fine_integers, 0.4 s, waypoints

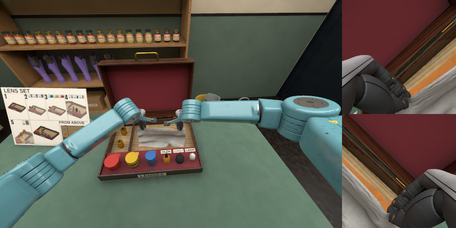R 558 -88 113, 0 0 -100, 100 0 0, 0, tips 14 41 122, 22 50 125, 8 52 127. L 577 93 114, 0 0 -100, -100 0 0, 0, tips 13 -43 123, 22 -51 126, 4 -55 123. Base. Head -5 42. Camera 131 -7 595, 74 -6 -67, -9 -100 0
55840,-8772,11349,-22152,-22247,-42,0,1434,4124,12243,2247,4977,12521,843,5162,12657,57694,9310,11358,22146,-22230,2,0,1330,-4261,12324,2240,-5121,12598,440,-5527,12296,0,0,0,-860,7336

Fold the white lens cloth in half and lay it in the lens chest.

55713,-8859,11457,-22156,-22252,-45,0,1800,6511,11104,1888,3109,11571,526,3898,11965,57578,9352,11466,22197,-22288,-73,0,1822,-6926,11028,1821,-2857,11521,460,-5094,12073,1,1,0,-838,7333
